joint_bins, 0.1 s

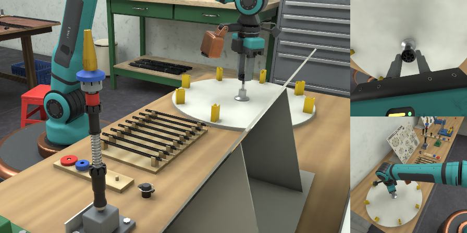R joints -24 12 97 0 71 135, 701 288 83, 0 0 -100, 93 -36 0, 34. Camera 1351 -613 403, -67 63 -39, 68 73 2

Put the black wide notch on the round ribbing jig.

128 129 129 128 126 128 69
